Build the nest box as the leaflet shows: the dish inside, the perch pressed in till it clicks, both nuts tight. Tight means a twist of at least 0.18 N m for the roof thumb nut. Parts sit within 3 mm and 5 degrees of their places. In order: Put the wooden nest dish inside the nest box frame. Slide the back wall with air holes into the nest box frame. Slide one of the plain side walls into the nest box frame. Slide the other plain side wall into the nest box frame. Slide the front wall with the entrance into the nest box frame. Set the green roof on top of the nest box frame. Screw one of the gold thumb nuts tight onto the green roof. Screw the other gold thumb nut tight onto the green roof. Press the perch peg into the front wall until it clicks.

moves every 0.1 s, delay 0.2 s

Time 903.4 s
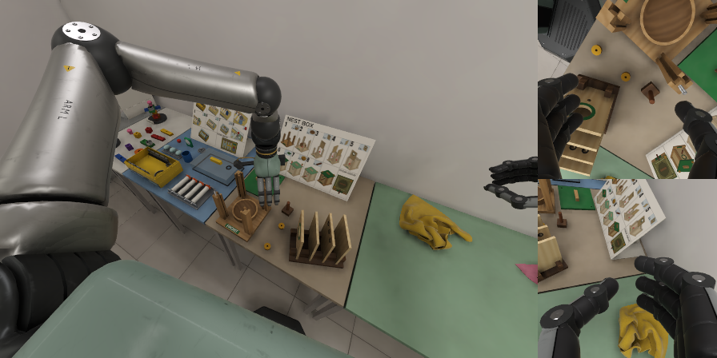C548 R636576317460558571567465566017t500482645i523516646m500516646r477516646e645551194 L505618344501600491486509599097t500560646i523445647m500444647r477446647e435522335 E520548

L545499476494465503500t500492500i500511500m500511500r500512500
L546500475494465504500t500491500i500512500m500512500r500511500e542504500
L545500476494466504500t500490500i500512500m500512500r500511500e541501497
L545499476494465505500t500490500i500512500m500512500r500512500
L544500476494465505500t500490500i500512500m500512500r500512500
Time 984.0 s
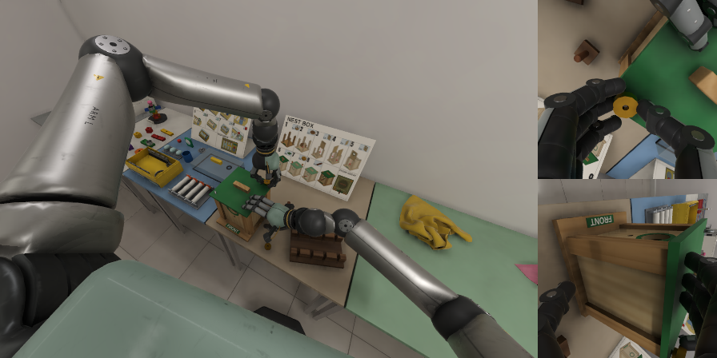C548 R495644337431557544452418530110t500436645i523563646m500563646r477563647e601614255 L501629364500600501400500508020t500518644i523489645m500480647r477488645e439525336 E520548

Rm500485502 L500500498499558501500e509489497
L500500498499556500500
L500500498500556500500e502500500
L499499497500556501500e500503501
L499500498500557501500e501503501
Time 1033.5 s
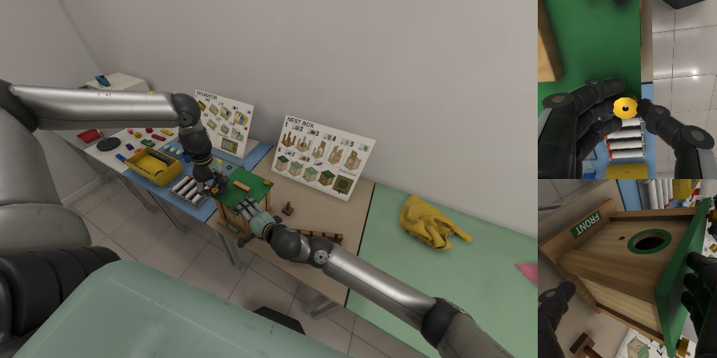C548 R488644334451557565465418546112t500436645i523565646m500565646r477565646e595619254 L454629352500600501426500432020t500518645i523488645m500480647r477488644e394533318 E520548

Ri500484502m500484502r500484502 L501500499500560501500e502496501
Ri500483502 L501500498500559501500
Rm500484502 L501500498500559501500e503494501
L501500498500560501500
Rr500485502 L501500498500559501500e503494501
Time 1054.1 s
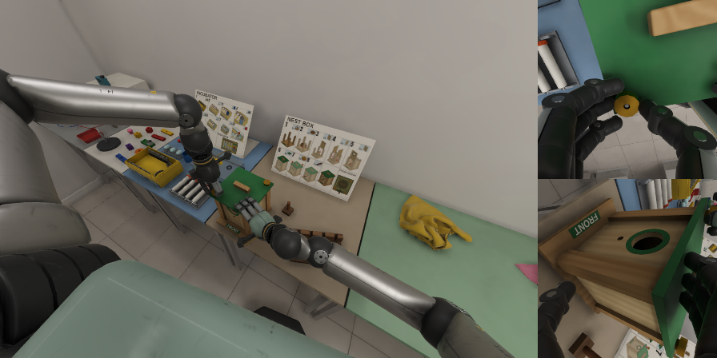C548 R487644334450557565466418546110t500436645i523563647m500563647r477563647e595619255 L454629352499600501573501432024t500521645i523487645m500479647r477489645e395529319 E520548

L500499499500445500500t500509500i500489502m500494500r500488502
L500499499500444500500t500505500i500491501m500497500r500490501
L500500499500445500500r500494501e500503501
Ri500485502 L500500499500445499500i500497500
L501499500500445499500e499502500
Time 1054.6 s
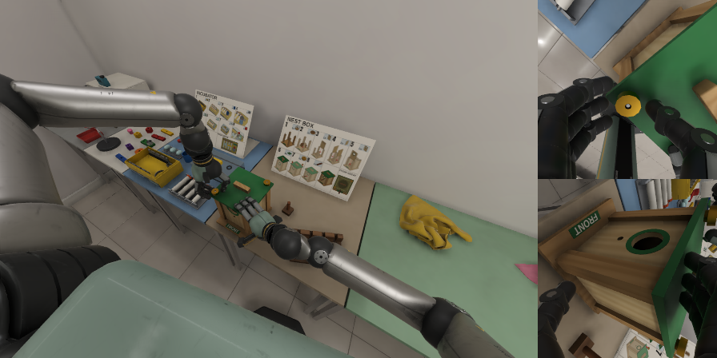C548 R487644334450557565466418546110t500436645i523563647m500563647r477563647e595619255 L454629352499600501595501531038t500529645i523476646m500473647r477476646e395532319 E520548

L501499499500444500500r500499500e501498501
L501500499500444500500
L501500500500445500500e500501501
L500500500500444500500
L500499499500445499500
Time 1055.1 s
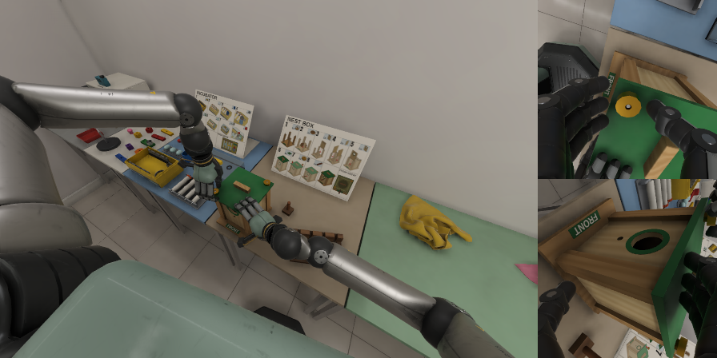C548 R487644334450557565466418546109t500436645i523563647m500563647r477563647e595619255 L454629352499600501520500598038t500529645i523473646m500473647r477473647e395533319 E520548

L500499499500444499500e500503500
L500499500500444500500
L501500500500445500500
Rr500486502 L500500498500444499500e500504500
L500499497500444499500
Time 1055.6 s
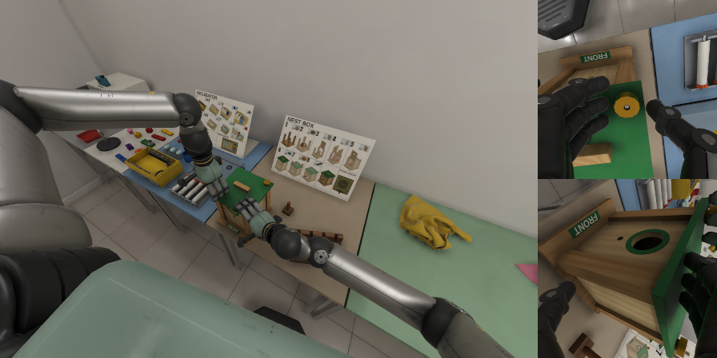C548 R487644334450557565466418546109t500436645i523563647m500563647r477563647e595619255 L454629352499600501424499565038t500529645i523473646m500473647r477473647e394534319 E520548

Ri500486502m500486502 L501499497500444500500
L502500497500445500500e501500501
L504500499500445499500
L504499499500445499500
L503500500500444500500
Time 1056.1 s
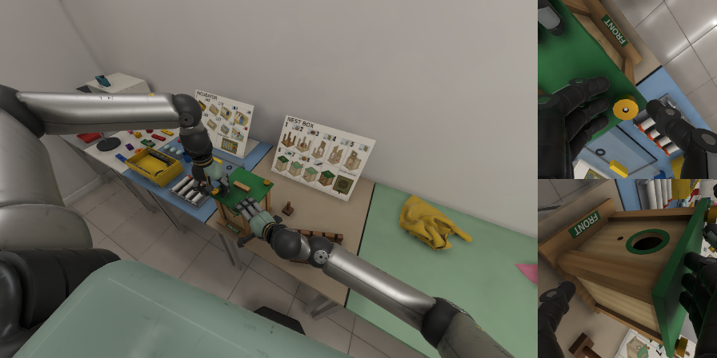C548 R487644334450557565466418546110t500436645i523563646m500563646r477563646e595619255 L455629351499600501406499465038t500529645i523473646m500473647r477473647e394536319 E520548

L503500501500444500500e506497504
L503499502500445500500
L502499503500452499500
L501500501500473499500
L500499500500491500500
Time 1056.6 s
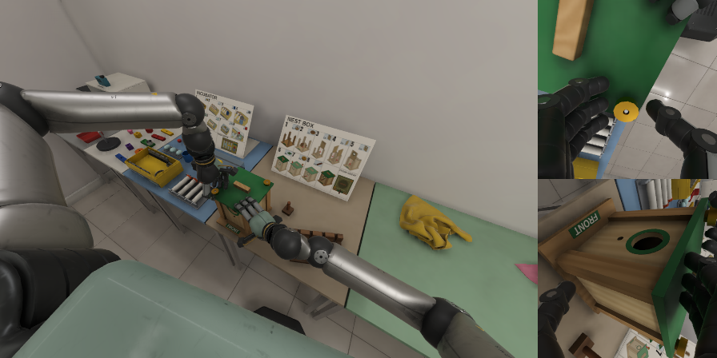C548 R487644334450557565466418546110t500436645i523563646m500563646r477563646e595619255 L456629352499600501484501401038t500529645i523473646m500473647r477473647e395536320 E520548

hold
hold
L500501499
L500502499t500499500i500501500m500502500r500502500
Lt500496500i500504500m500505500r500505500
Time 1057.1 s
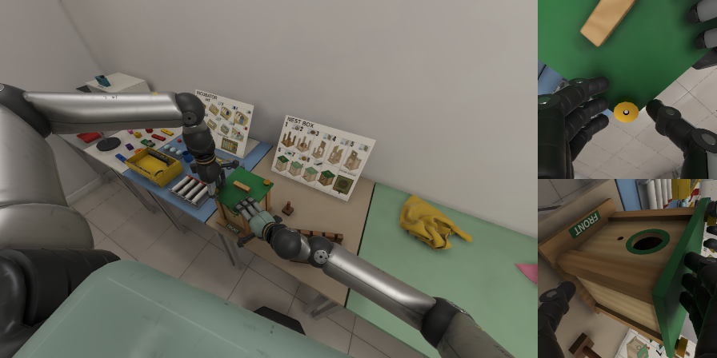C548 R487644334450557565466418546110t500436645i523563646m500563646r477563646e595619255 L456629352499600501509501400038t500529645i523473646m500473647r477473647e395537320 E520548

hold
Lt500496500i500504500m500505500r500505500
Lt500496500i500504500m500505500r500505500
Lt500496500i500504500m500505500r500505500
Ri500485503 Lt500496500i500504500m500505500r500505500
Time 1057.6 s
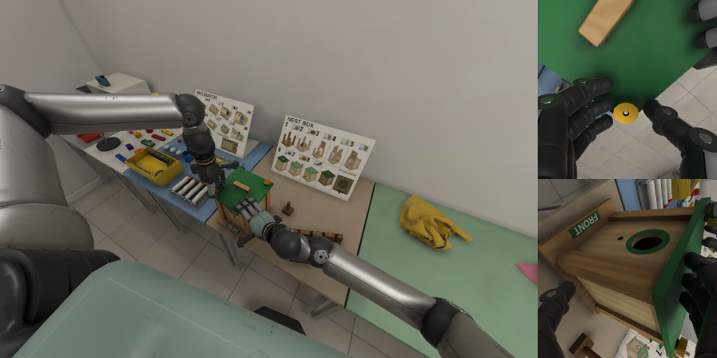C548 R487644334450557565466418546110t500436645i523563646m500563646r477563646e595619255 L456629352499600501509501400029t500525645i523477646m500478647r477479647e395537320 E520548

Lt500496500i500504500m500502500r500505500
Lt500496500i500504500m500500499r500505500
Lt500496500i500504500r500505500
Lt500496500i500504500r500505500
Lt500501500i500504500r500501500
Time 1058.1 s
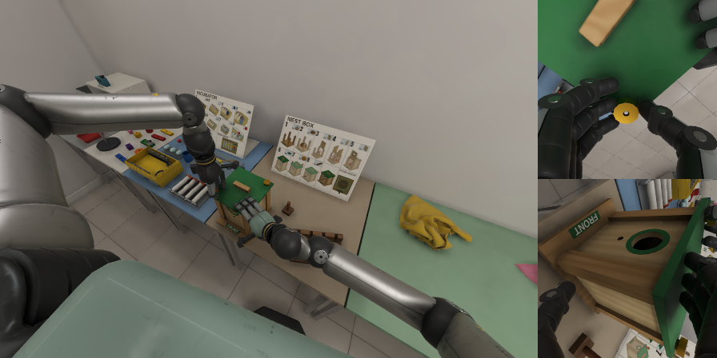C548 R487644334450557565466418546110t500436645i523563647m500563646r477563646e595619255 L456629352499600501509501400021t500520645i523483646m500481647r477486647e395537320 E520548

Li500504500m500499500r500500499
Li500504500
Li500504500
Ri500485502 Li500504500
Li500504500
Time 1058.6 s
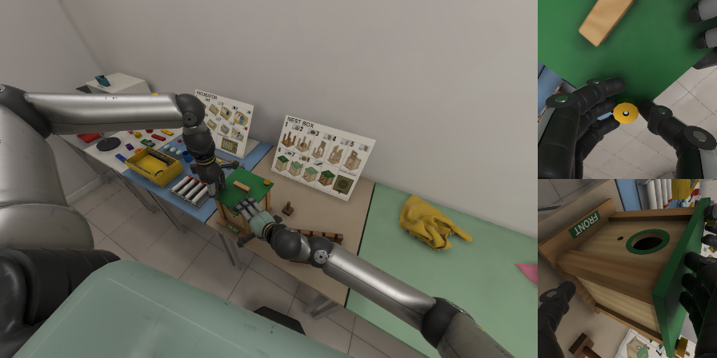C548 R487644334450557565466418546110t500436645i523563647m500563646r477563646e595619255 L456629352499600501509501400023t500520645i523489646m500480646r477486647e395537320 E520548

Li500504500
Rm500485503r500485503 Li500499500
Lt500494498i500501499m500502499r500503499
Lt500491497i500502498m500504499r500504498
Lr500504499
L501499499500502500500i500503499m500504499r500505498e500496500
L501499498500511500500t500491497i500503499m500505499r500506498e500497500
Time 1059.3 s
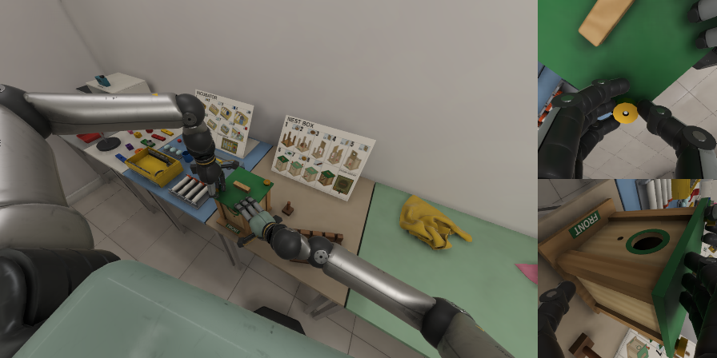C548 R487644334450557565466418546110t500436645i523563647m500563647r477563647e595619255 L456629352499600500509501400020t500518644i523494645m500480646r477486646e395537320 E520548

L501499498501522500500t500490496i500503499m500506498
Rm500485502 L500499497500533500500t500490496m500507498r500507498
Rr500485502 L500499497500542501500t500489496i500502500m500508498r500508498e501495500
L499499497500548501500i500502500r500508497
L499499496500554500500t500489496r500508497
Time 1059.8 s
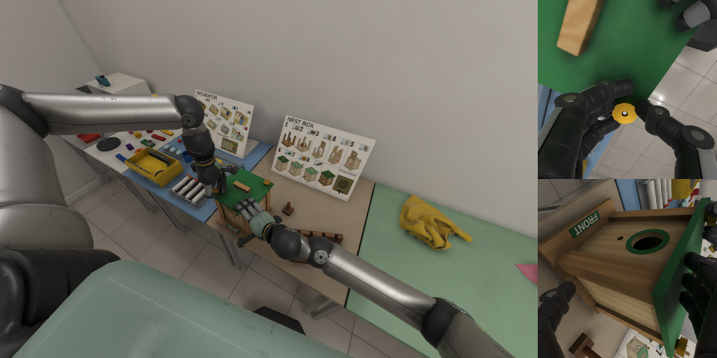C548 R487644334450557565466418546110t500436645i523563647m500563647r477563647e595619255 L456630351500600501477501403018t500517644i523497644m500480646r477487646e394537319 E520548

L498499496500556500500t500487495i500502499m500509498r500509497e499498498
L497499497500557501500t500485494i500503499m500510497r500510496e498495498
Rm500486502r500486502 L497499497500556501500r500511496
L498499498500556501500i500502499
L497499498499557501500m500511497e501497500
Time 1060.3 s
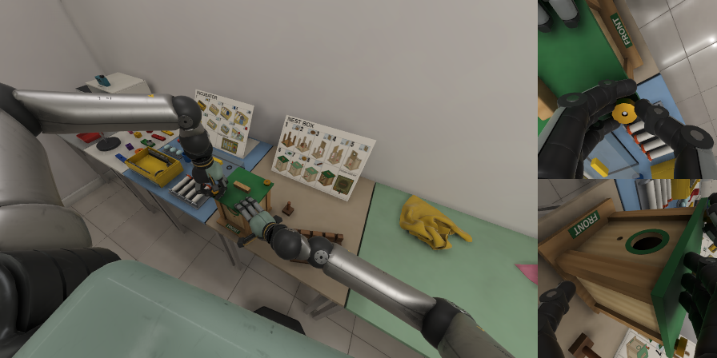C548 R488644334450557565466418546109t500436645i523563647m500563647r477563647e596618254 L455630350500600501405500468017t500516644i523500643m500481646r477487646e394535318 E520548

L497499499499557501500
L498499500500557501500
L498499500500556500500e502496500
L498499501500557500500
L498499501500556501500
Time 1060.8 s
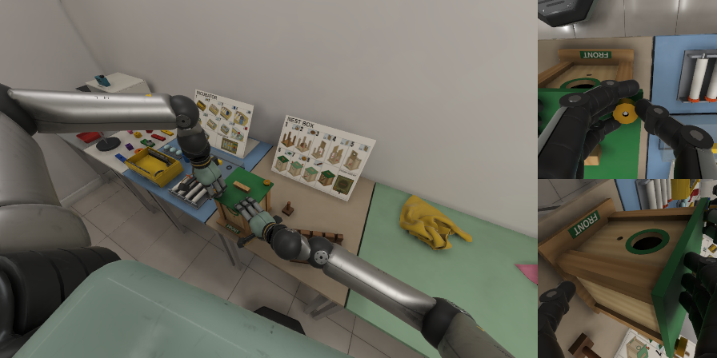C548 R487644334450557565466418546109t500436645i523563647m500563647r477563647e595618254 L453630351499600501426499568017t500517644i523502643m500482646r477488646e393534317 E520548

L499499501500553501500e504495502
Rr500486502 L500499501500550501500
Ri500486502m500486502 L500499501500546501500
L500499500500541501500
L501499500500537500500e504495502
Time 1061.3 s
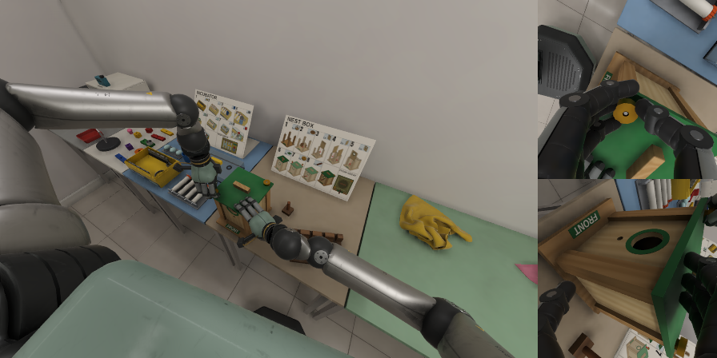C548 R487644334450557565466418546109t500436645i523563647m500563647r477563647e595618254 L452629353499600500519500598017t500517644i523502643m500482646r477488646e394532317 E520548

L501499500500532500500
L501499499500528501500
L501500499500524501500
Ri500486503 L501500498500519500500
L501499498500514500500
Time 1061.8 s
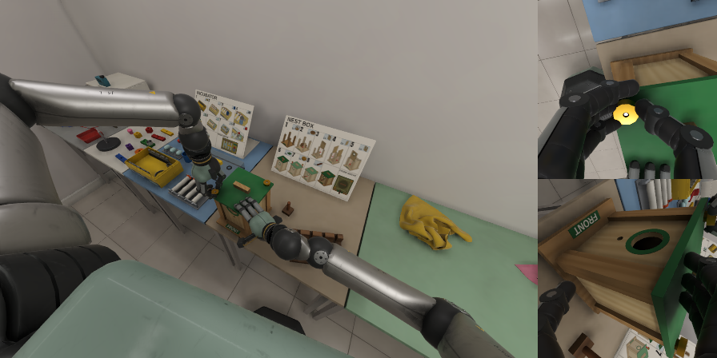C548 R487644334450557565466418546109t500436645i523563646m500563646r477563646e595619254 L453630354499600501575500566017t500517644i523502643m500482646r477488646e395530318 E520548

L500499498500508500500t500484493r500508497
Rm500486503r500486503
hold
hold
L499500499500506501500
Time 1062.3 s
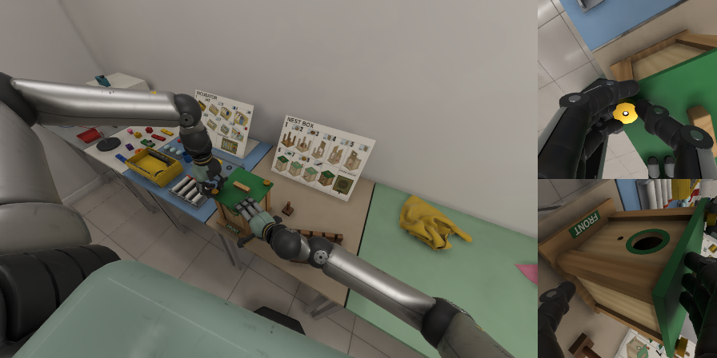C548 R487644334450557565465418546110t500436645i523563647m500563646r477563647e595619254 L454630354499600501588500548017t500517644i523502643m500482646r477490646e395530319 E520548

L500500499500513501500
L500499499500515500500m500510496r500505498e504496501
L499499499500515500500
Ri500485502m500485502r500485502 L499499499500515500500
L499500500500514500500
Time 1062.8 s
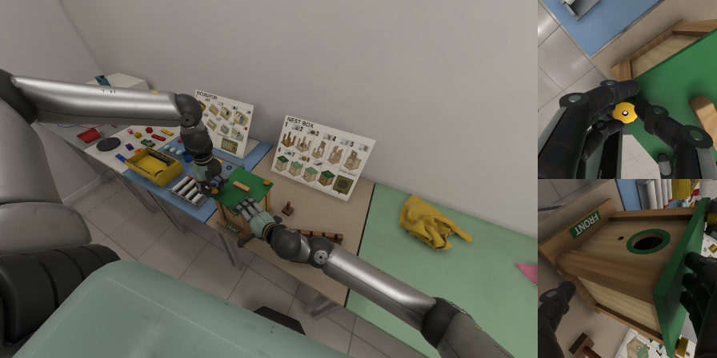C548 R487644334450557565466418546110t500436645i523564647m500564647r477564647e595618254 L454629354499600501595500531017t500516644i523502643m500481646r477491646e396529319 E520548

L499500500500509501500
Ri500485502 Lm500512495r500503498
hold
hold
L498499500500507500500t500483492i500501499m500514495
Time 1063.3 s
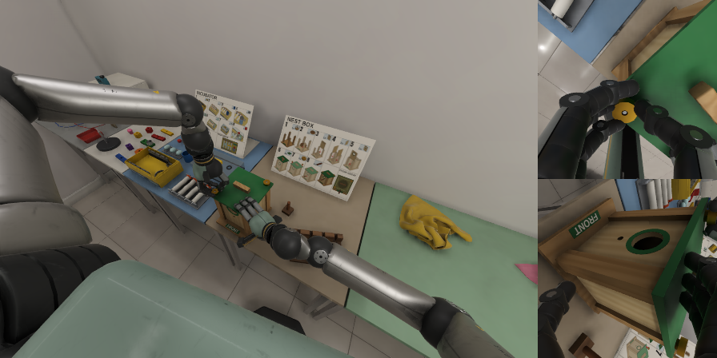C548 R487644334450557565465418546110t500436645i523563647m500563647r477563647e595619255 L454630354499600501599501515017t500516644i523502643m500481646r477492645e397528319 E520548

L499499500500513500500t500482492r500504498
L499499500500515500500
L499499500500515501500e499505501
L499499500500516501500
L499499500500515500500
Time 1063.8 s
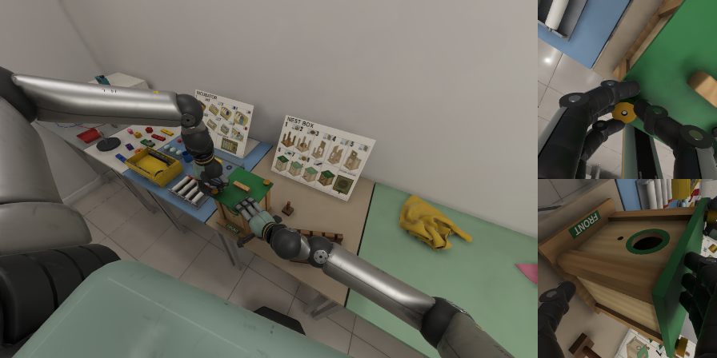C548 R487644334450557565465418546110t500436645i523563647m500563647r477563647e595619255 L455630354499600501600501497017t500515644i523503642m500480646r477492645e396528319 E520548

L498499500500509500500
Rm500485502 Lt500483492m500516494r500503499
Rr500485502 L498499501
hold
L498499501500502501500
L498499501500506501500
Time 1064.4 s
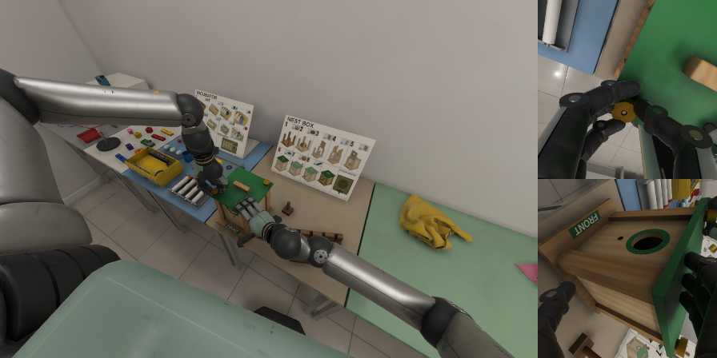C548 R487644334450557565465418546110t500436645i523563647m500563647r477563647e595619255 L455629354500600501598501481017t500515644i523503642m500480646r477492645e396530320 E520548

L499499500500511500500
L499499500500513500500
L499499500500514500500
L499499501501514501500
L499499501501513501500
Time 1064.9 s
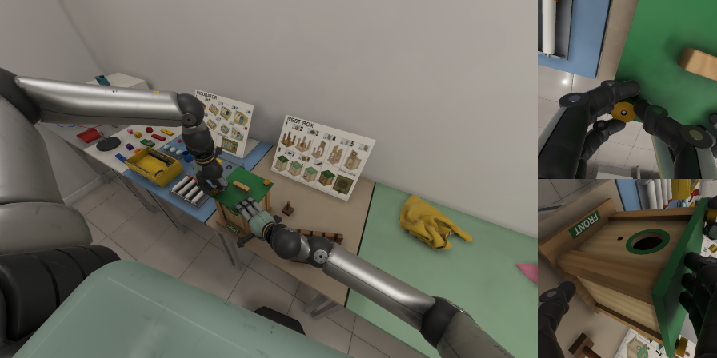C548 R487644334450557565465418546110t500436645i523563647m500563646r477563647e595619255 L455629354500600500594501466018t500515644i523503642m500480646r477493645e397530320 E520548

L499499501500509500500m500518494r500501500
hold
hold
Lt500487494m500514495r500499500
Lt500495498m500505499
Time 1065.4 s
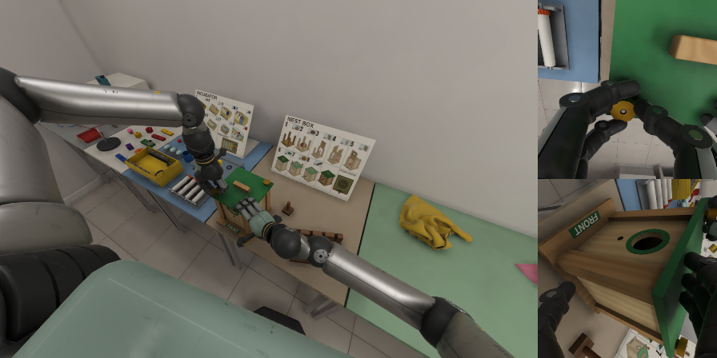C548 R487644335450557565466418546110t500436645i523563647m500563646r477563646e595619255 L456629353500600500588501452019t500515644i523503642m500478646r477494645e397529320 E520548

Lt500501500m500499500
Li500499500
Li500498500m500499500r500498500
Lt500500499m500499500r500497500
Lt500502500i500496501m500497500r500494501
Lt500507500i500488502m500494500r500487501
Lt500513500i500483503m500491500r500477502
Li500478504m500492500r500475502
Lt500506501i500482503m500496500r500485501
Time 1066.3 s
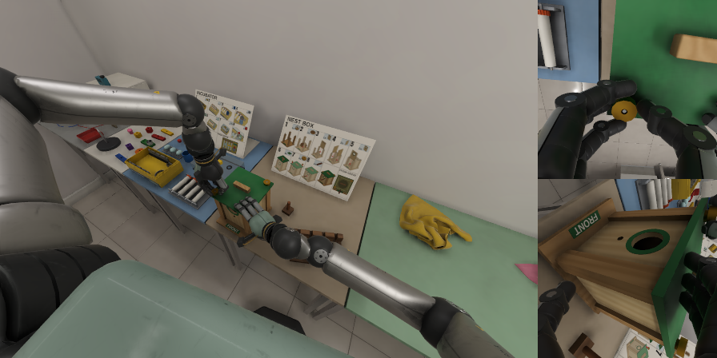C548 R487644335450557565466418546110t500436645i523563647m500563646r477563646e595619255 L455629353499600500587501451028t500520644i523498642m500474647r477492644e397529320 E520548

Lt500501501m500499500r500497501
R503512497 Lm500501500
R502506497497500497500m500486503 Lt500499500i500497500m500502500r500503500
R501498497498500498500r500486502 Lm500503500
R501487496499500499500r500487502 Lm500503500
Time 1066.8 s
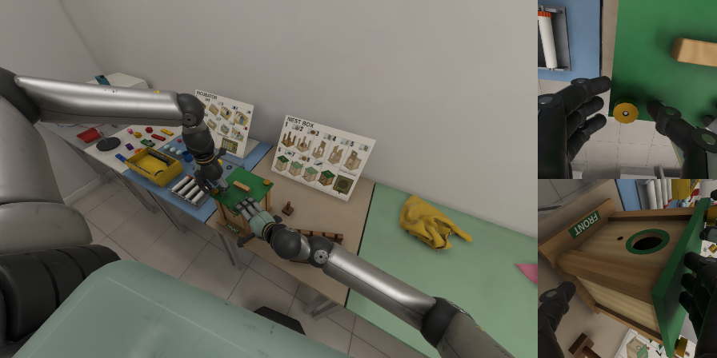C548 R487643334450557565465418546109t500436645i523563647m500563647r477563647e595618255 L455629354499600501588501452044t500529645i523475646m500468647r477471647e397529320 E520548

R503479493500500500500i500491502r500491502 Lm500503500
R506481489i500500501m500499500r500500501 Lm500503500
R509489487i500510499m500510498r500510499
R506495491i500511498m500512498r500511498
Ri500509498m500510498r500509498
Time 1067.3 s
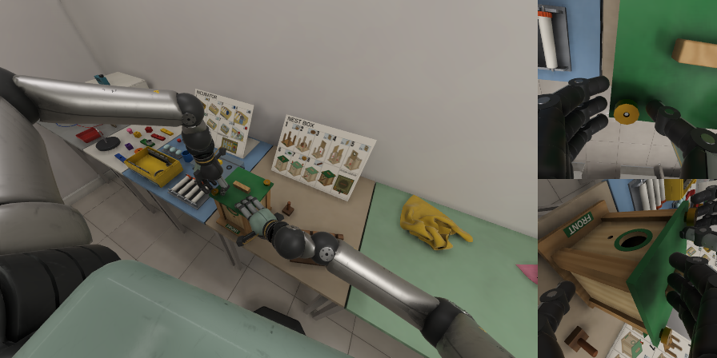C548 R489636331450557565465418546097t500436645i523551649m500550649r477551649e596618253 L455629353499600501588501452039t500529645i523473646m500472647r477473647e397529319 E520548

hold
hold
hold
hold
R502500498
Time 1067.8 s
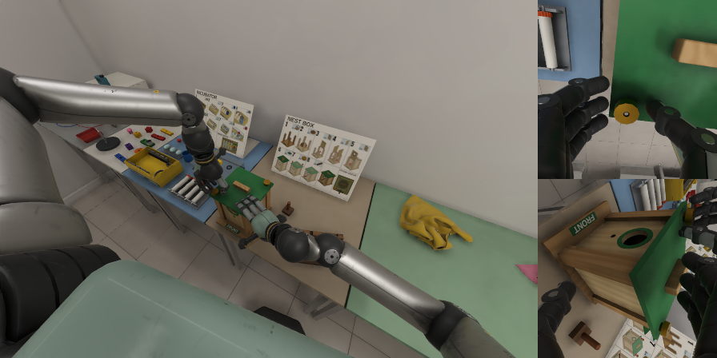C548 R490635329451558565465418546109t500436645i523562647m500563647r477562647e597618252 L455629353499600501588501452038t500529645i523473646m500473647r477473647e397529319 E520548

Re503497501 L500499497
hold
hold
L501500499
hold
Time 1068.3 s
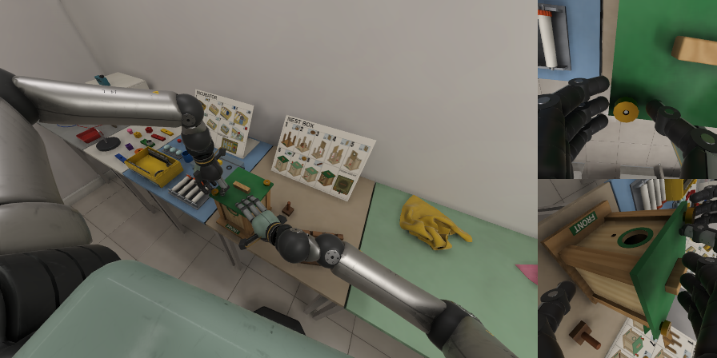C548 R490636329451558565465418546109t500436645i523562647m500563647r477562647e598618253 L455630353499600501588501452038t500529645i523473646m500473647r477473647e396529319 E520548

Rt500499501i500501500m500501500r500503499
Rt500496501i500504500m500504500r500510498
Rt500495501i500508500m500507500r500525492
Rt500491500i500509500m500509500r500533486
Rt500494501i500507500m500507500
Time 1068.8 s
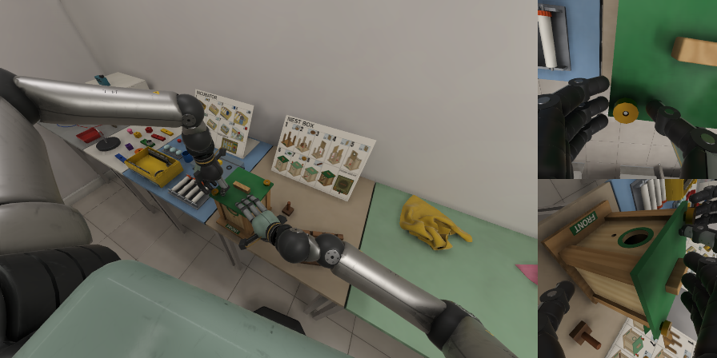C548 R490636329451558565465418546114t500434645i523565647m500566647r477569646e598618253 L455630353499600501588501452038t500529645i523473646m500473647r477473647e397529319 E520548

Rt500494500r500514491
Rr500507494
Rt500498499r500505496
hold
R501495498t500503500i500497500m500496500 L500495498t500504500i500496500m500496500r500497500
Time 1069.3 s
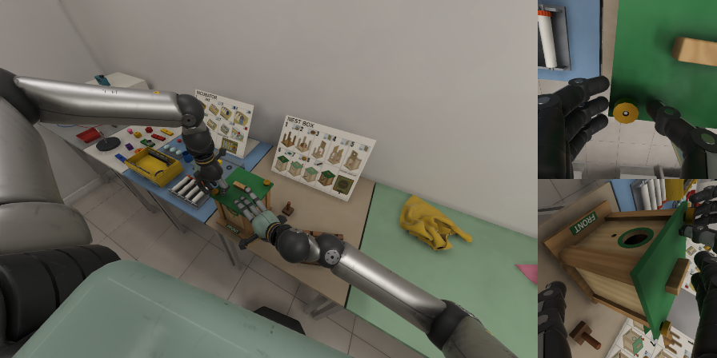C548 R490636329451558565465418546126t500425645i523574647m500574647r477600631e598618253 L455630353499600501588501452038t500529645i523473646m500473647r477473647e397529319 E520548

R501488498t500507500i500493500m500493500 L500487498t500507500i500493500m500493500r500493500
R506487503498502505500t500510500i500491500m500491500 L500478498500496499500t500510500i500490500m500490500r500490500
R516492509493506513500t500511499i500490499m500490499 L500471499499488497500t500512500i500489500m500489500r500489500
R527501515489509520500t500509499i500490499m500490499 L499475501498479495500t500512500i500488500m500488500r500488500
R533510520486510525500t500507500i500490500m500490500 L498488503497471494500t500513500i500488500m500488500r500488500e489503491
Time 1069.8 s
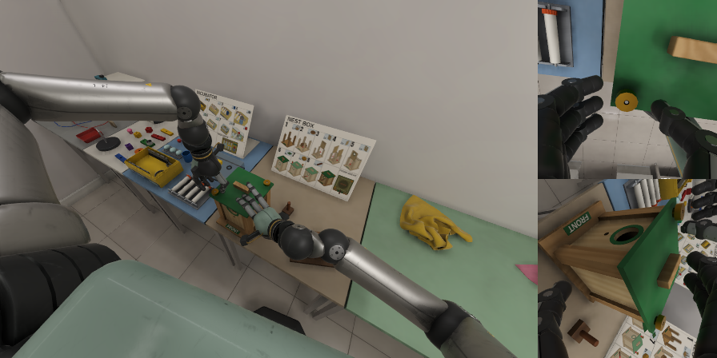C548 R492632331449557565471418549115t500433646i523565647m500565647r477603629e598618253 L455623353501600500590500457053t500536645i523465646m500465647r477465647e395528317 E520548

R536517522483510527500t500506500i500490500m500490500 L497497504495467492500t500513500i500488500m500488500r500488500e489507491
R537519523482510527500t500506500i500489500m500489500 L497499505494465491500t500513500i500488500m500489500r500489500
R536519522481510526500t500507500i500488500m500488500 L497500505493465492500t500512500i500488500m500489500r500489500
R536519522480509526500t500508500i500488500m500488500 L497500505492465492500t500513500i500489500m500489500r500489500
R537519522479509526500t500508500i500489500m500488500 L497499505490465492500t500511500i500492500m500491500r500491500
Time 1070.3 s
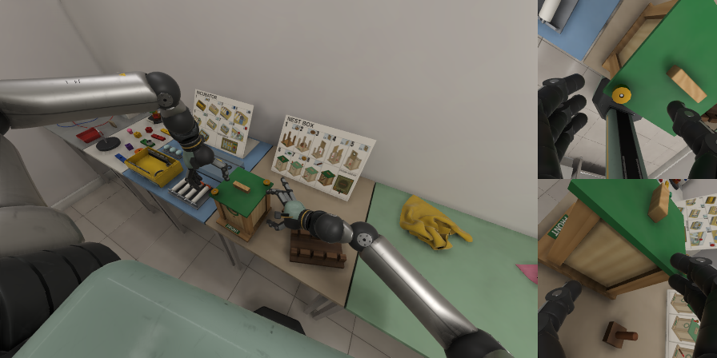C548 R510639342436548560520435573088t500443645i523549647m500549647r477603629e604620242 L454618355516599497598485514088t500553645i523447647m500448647r477448647e388531311 E520548

R537518522478508526500t500509500i500489500m500489500 L497499505489465493500i500495500
R535519521479507524500t500509499i500489500m500489500 L497499504488466493500
R531520519481505521500t500510499i500488500m500488500 L498499504487467493500t500501500
R523520513485503515500t500510500i500494500m500495500 L497499505485467493500e496504496
R511517506493502507500t500510500i500495500m500495500 L497500505484468494500
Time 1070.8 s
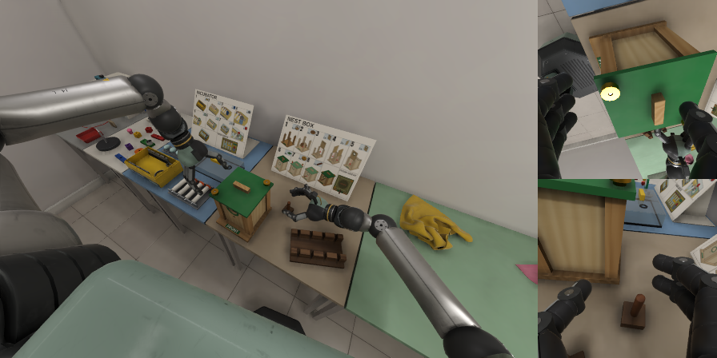C548 R529649354424536554552485584060t500454645i523532647m500532647r477603629e604619242 L452618359533594493565483574110t500565645i523437647m500438647r477437647e383537307 E520548

R503512501t500511500i500496500m500496500 L497499504484468494500
R500505498500500500500t500512500 L497499503483468494500
R500500498t500502500 L497499504481470494500
Rt500509498i500491498m500492498r500496503 L497499505480470495500
Rt500502500i500499500m500499500r500499500 L498500505479471495500
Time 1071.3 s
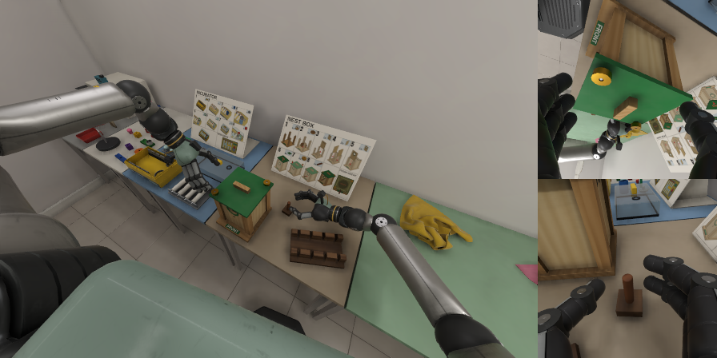C548 R534656357421533552555500584038t500469645i523525647m500524647r477603629e602619246 L451618362549587490508508599110t500565645i523437647m500437647r477437647e380541304 E520548

Rt500502500r500501499 L498500504478472495500
Rt500507498i500497499m500497499r500500501 L497500504477472495500
Rt500503500i500502500m500502500r500502499 L497499504476472495500
L497499504475473496500
Rt500499501 L498499505475475496500
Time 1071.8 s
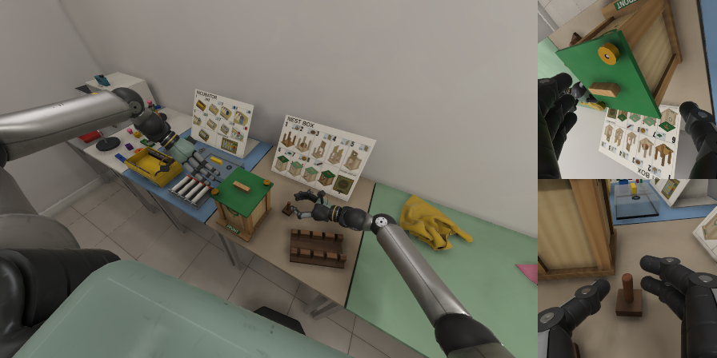C548 R534656357421534552555499584029t500474644i523521646m500521646r477602630e602619246 L450619365564576486459548577110t500565645i523437647m500437647r477437647e379544303 E520548

L498504504474476496500
L498512504474478496500
L498523503479483497500e507506509
L499533501488491498500
L500532499496497499500
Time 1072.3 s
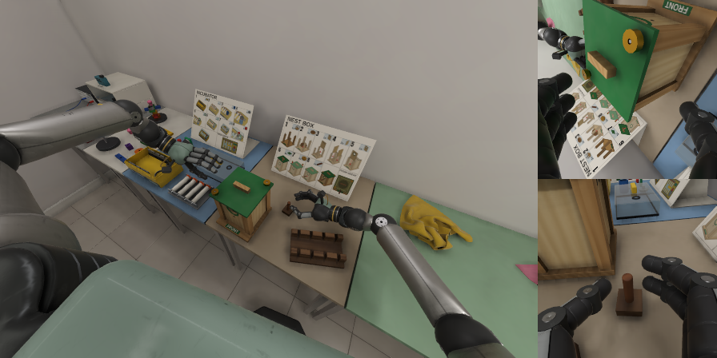C548 R534656357421534552555499584032t500474645i523523646m500523646r477603629e602619246 L448622368575564484440577521110t500565645i523437647m500437647r477437647e380548305 E520548

L500525498
L501515499
hold
L501500498
hold
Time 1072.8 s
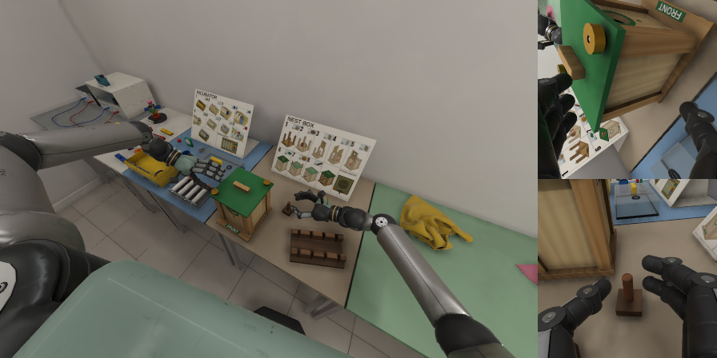C548 R534656357421534552555499584032t500474645i523523646m500523646r477603629e602619246 L448636368577561483440579513110t500565645i523437647m500437647r477437647e383552309 E520548

hold
R497504501
R495510503
R493512503499500499500
R493512503
